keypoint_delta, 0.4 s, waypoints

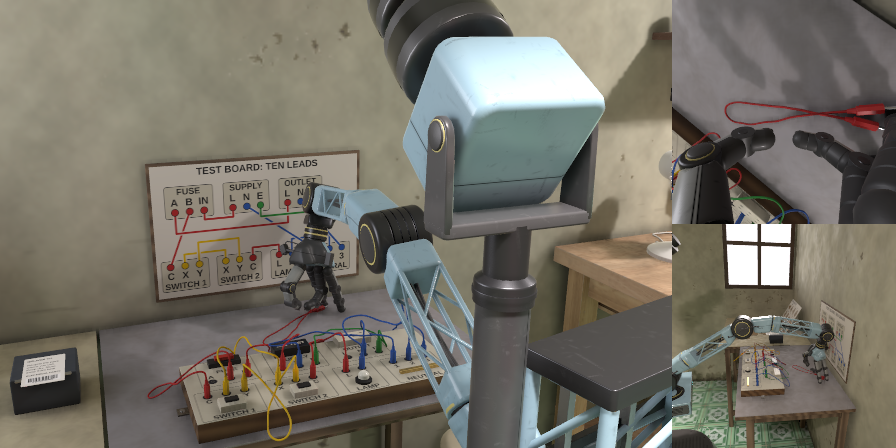R -87 655 1534, -18 94 -29, 60 34 73, 20, tips 0 -23 158, 30 125 156, 0 21 160, -30 124 157. Camera 1519, 0 27 96, 100 0 0

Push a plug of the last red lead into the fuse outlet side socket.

R496500488503501503498498497t500500500i500500500m500500500r500500500
